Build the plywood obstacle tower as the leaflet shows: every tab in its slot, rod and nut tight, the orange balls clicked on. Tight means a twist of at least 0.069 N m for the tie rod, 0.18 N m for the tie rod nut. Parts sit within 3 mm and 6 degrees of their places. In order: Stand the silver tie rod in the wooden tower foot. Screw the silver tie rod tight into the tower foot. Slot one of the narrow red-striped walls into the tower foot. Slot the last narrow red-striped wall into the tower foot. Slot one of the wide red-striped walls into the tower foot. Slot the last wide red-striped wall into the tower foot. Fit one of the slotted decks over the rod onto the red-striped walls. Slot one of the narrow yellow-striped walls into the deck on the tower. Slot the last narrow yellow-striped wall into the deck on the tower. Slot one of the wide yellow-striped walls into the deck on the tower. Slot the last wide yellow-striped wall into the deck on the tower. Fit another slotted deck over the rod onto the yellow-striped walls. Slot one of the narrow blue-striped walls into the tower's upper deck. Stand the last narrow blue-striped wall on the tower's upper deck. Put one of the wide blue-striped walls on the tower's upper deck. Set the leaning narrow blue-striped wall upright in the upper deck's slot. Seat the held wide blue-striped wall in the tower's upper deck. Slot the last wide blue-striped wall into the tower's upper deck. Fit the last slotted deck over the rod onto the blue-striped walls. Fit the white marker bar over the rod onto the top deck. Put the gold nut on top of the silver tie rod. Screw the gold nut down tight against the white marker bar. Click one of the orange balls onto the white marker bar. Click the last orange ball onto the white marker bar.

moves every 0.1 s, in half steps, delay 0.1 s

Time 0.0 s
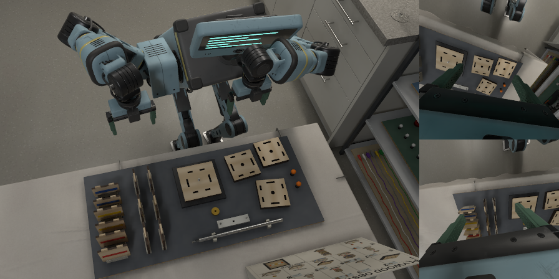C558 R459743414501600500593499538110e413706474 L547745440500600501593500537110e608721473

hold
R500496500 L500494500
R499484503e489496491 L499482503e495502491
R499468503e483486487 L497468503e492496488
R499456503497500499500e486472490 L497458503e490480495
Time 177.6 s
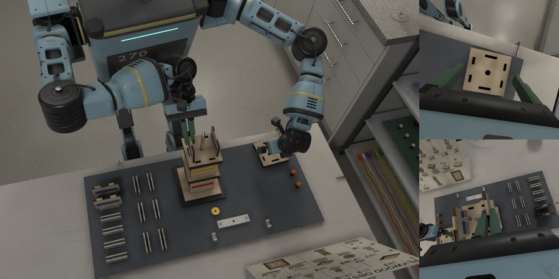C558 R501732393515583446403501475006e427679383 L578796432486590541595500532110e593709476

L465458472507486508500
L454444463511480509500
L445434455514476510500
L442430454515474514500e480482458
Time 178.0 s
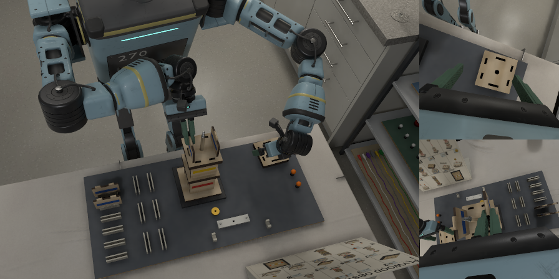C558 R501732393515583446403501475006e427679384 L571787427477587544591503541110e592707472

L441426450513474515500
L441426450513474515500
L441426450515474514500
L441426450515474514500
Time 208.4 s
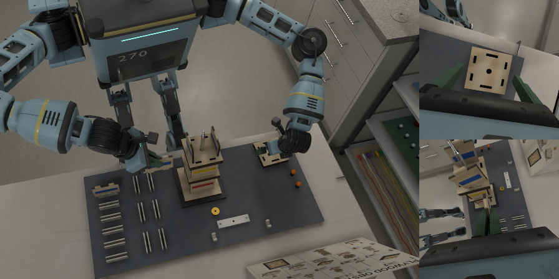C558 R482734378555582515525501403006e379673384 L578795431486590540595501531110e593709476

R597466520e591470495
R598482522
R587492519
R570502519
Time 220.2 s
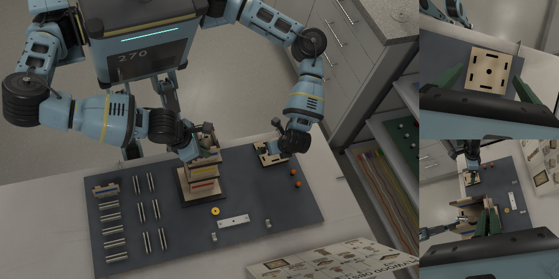C558 R513736387555582515524501403005e409671382 L578795431486590540595501531110e593709476

R502508499
R501508502
hold
R501506502
R503506503
R505506503
R505508503500502500500
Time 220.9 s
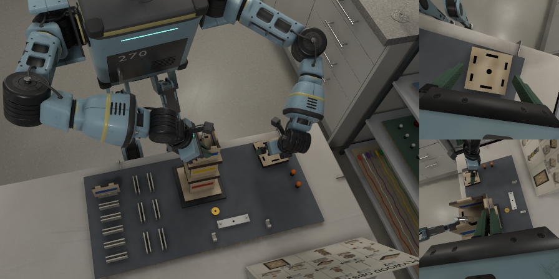C558 R514736387555582515524501403005e410671382 L578795431486590540595501531110e593709476

R507506502
R509506503
R511508502
R511506501
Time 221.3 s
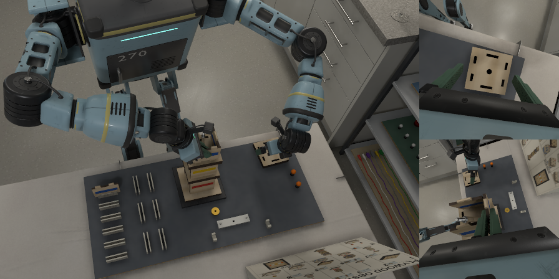C558 R514736387555582515523502403006e410671382 L578795431486590540595501531110e593709476

R513506500
R514508497
R511508496
R508508493
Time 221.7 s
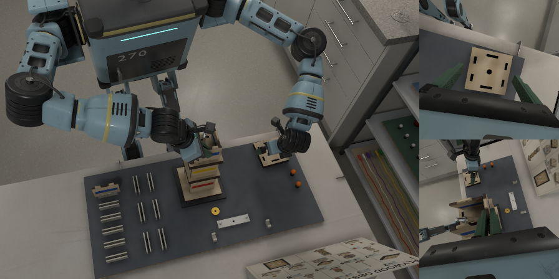C558 R515736387555582515524502403006e411672382 L578795432486590540595501531110e593709476

R506508492
R504508492498500501500
R503506495501500502500
R503506497501498502500
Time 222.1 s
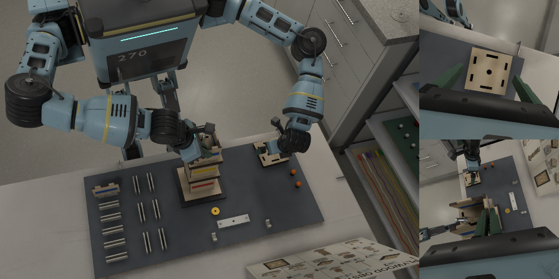C558 R514736387555582516524502403006e411672381 L578795432486590540595501531110e593709476

R500502500500496500500
R498500501498496501500
R504500499498496501500
R506502498
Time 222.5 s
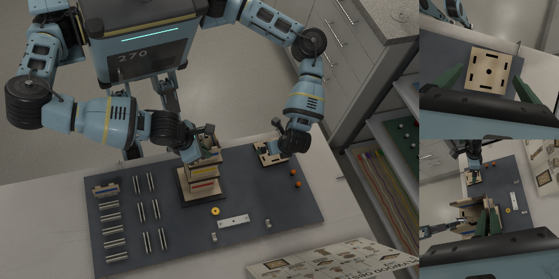C558 R514736387554582518527503404006e410673381 L578795431486590540595501531110e593709476

R504504499
R502506499
hold
R500508500
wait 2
R500508500
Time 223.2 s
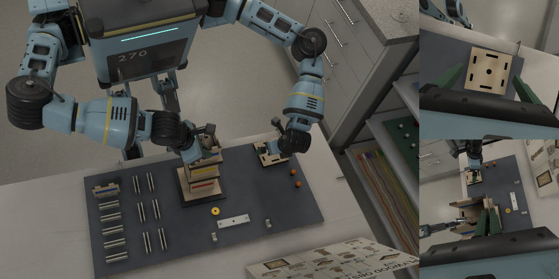C558 R514736387554582518528503404006e411674381 L578795431486590540595501531110e593709476

R499508498
R499508496
hold
R498508494
R496508493
hold
R493508492
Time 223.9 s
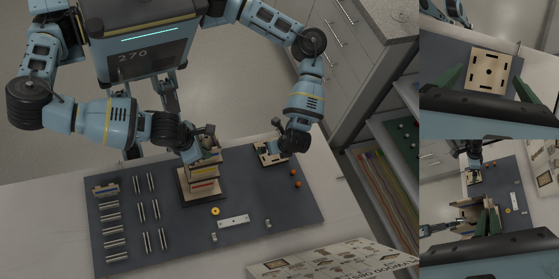C558 R514736386554582519528504404006e410674381 L578795432486590540595501531110e593709476

R491508492
R492508494
R491508497
R491510497
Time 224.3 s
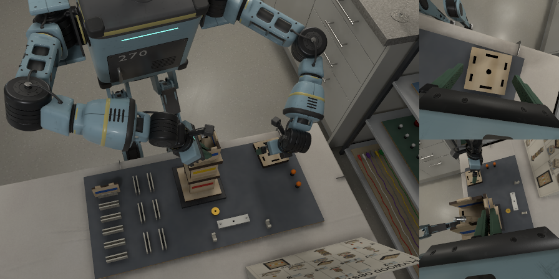C558 R514736386554582519527504404006e410674381 L578795432486590540595501531110e593709476

R491510497
R491510499
R492510501
R494510502
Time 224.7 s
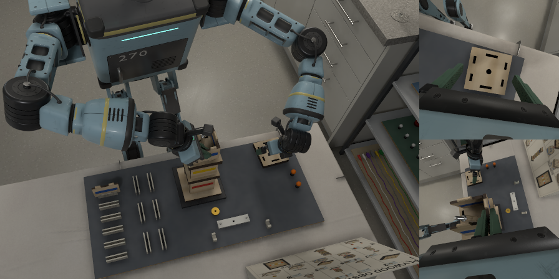C558 R514736386555582518527503404006e409674381 L578796432486590540595501531110e593709476

hold
R496508499499502503500
R496508499
R497508503499498503500
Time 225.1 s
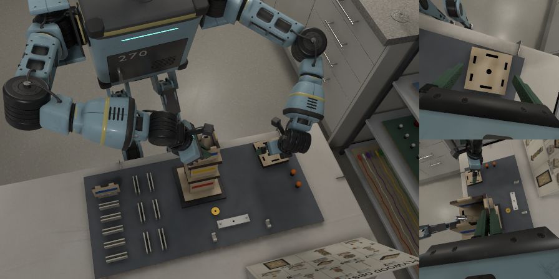C558 R513736386555582518527503404006e409674381 L578796431486590540595501531110e593709476

R497508503499494503500
R498508501498494501500
R498508501498498501500
R498508501498504501500
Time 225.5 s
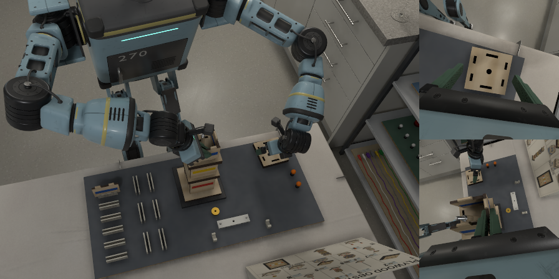C558 R514736387554582519528503404006e410674381 L578795431486590540595501531110e593709476

R498508501498506501500
R498508501500500500500
R498508501500494500500
R498508501500492500500
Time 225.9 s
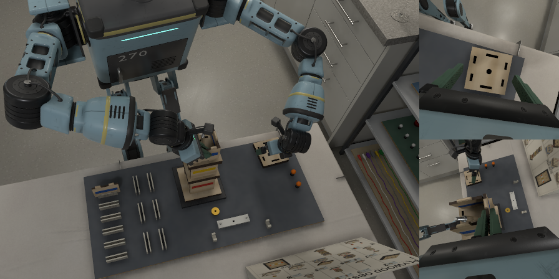C558 R514736387554582517526503404006e410673381 L578795431486590540595501531110e593709476

R498508501498498501500
R496508501498504501500
R497508499498506501500
R498508501
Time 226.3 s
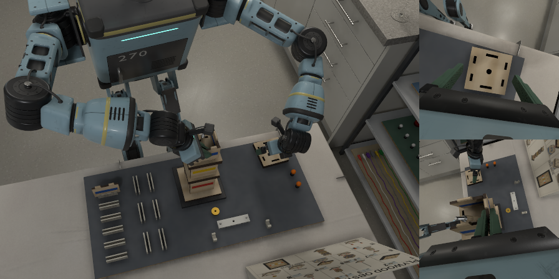C558 R514736387554582518527503404006e410674381 L578795431486590540595501531110e593709476

R497508503500496500500
R495508504500492500500
R497508503
R499508503498500501500
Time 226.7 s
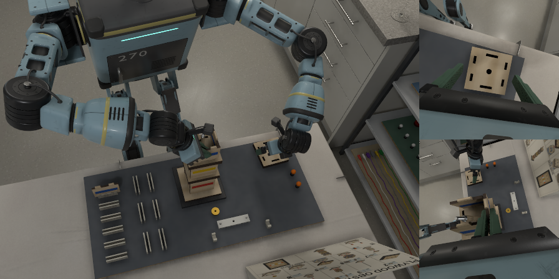C558 R514736387554582519528503404006e409674381 L578796431486590540595501531110e593709476

R501508502498504501500
R499508503498504501500
R499508503500500500500
R500508500500494500500
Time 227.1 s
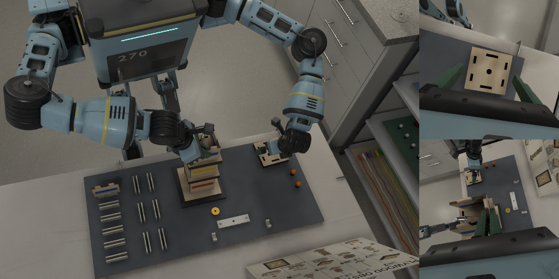C558 R514736387554582517526503403006e410673381 L578795431486590540595501531110e593709476

R498508501500492500500
R498508501498498501500
R499508496498504501500
R497508497500506500500
